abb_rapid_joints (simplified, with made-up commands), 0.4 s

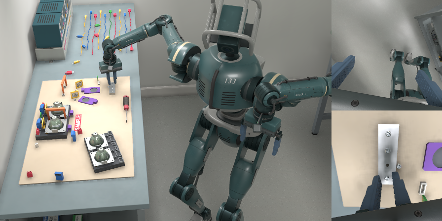R joints 82 133 -100 98 -87 73 -93, 72 -654 30, 0 0 -100, 84 -55 0, 21. L joints -13 127 36 105 130 -96 34, 365 316 324, 0 0 -100, 0 -100 0, 110. Torso joints 374. Base. Camera 1443 740 1339, -63 -48 -61, -60 80 -1
T_ROB_R: MoveAbsJ [82.1,133.5,-100.3,98.1,-86.6,73.4,-93.2], v10, fine, tool0;
T_ROB_R: g_MoveTo 20.6;
T_ROB_L: MoveAbsJ [-12.8,127.4,35.5,105.4,130.3,-95.8,33.8], v10, fine, tool0;
T_ROB_L: g_MoveTo 110.0;
Set_torso [373.9];
Set_base [0.0,0.0,0.0];

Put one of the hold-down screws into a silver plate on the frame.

T_ROB_R: MoveAbsJ [82.1,133.5,-100.3,98.1,-86.7,73.3,-93.2], v10, fine, tool0;
T_ROB_R: g_MoveTo 6.6;
Set_base [0.0,-0.1,0.0];
